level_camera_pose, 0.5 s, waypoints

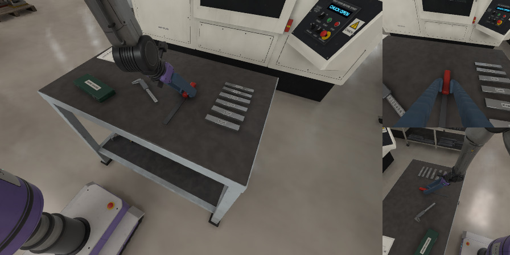R -23 527 646, 28 76 59, 90 0 -43, 27. Camera 557, 0 79 62, 100 0 0
R494632412528576559590500457027

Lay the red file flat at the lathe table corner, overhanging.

R495627412528576559590500457000
